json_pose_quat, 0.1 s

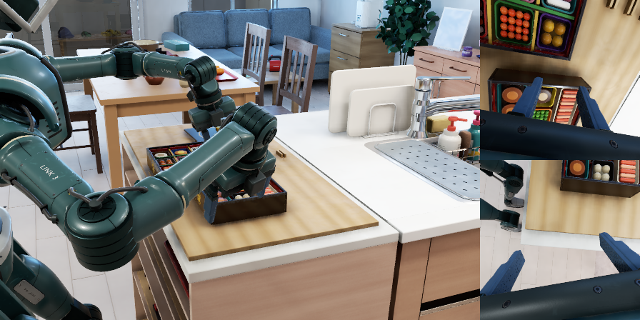R 440 -284 139, 1 47 -88, 95 28 16, 110. L 531 67 119, 26 0 -97, 97 0 26, 50. Base. Camera 131 -1154 590, 32 87 -37, 94 -34 0
{"right": {"position": [0.440, -0.284, 0.139], "rotation": [0.135, -0.566, -0.789, -0.198], "gripper": 0.110}, "left": {"position": [0.531, 0.067, 0.119], "rotation": [0.093, 0.700, 0.701, 0.094], "gripper": 0.050}, "base": [0.000, 0.000, 0.000]}

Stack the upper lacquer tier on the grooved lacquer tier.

{"right": {"position": [0.463, -0.252, 0.141], "rotation": [0.113, -0.599, -0.774, -0.173]}}
